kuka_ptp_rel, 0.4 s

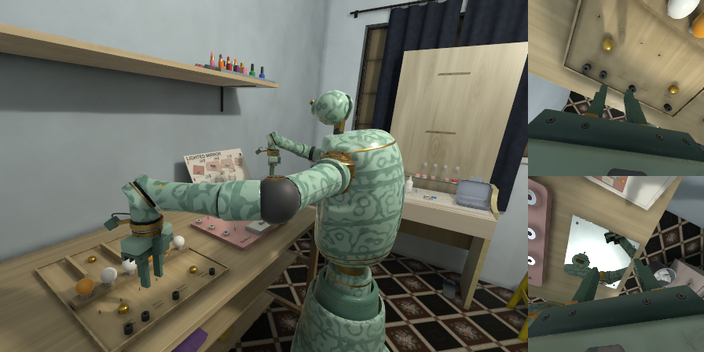R joints 75 60 -51 117 137 -140 85, 459 -308 144, 0 -1 -100, 34 -94 1, 61. L joints 111 79 -103 78 125 -103 31, 471 578 103, -1 -1 -100, 1 -100 1, 31. Torso joints 232. Base. Camera 66 972 500, 31 -91 -26, -94 -34 5

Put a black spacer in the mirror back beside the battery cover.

R: PTP_REL {A1 -0.06, A2 0.04, A3 0.06, A4 -0.01, A5 -0.03, A6 0.03, A7 -0.08}
L: PTP_REL {A1 -0.89, A2 -1.08, A3 0.70, A4 -5.72, A5 0.54, A6 -0.18, A7 -4.56}
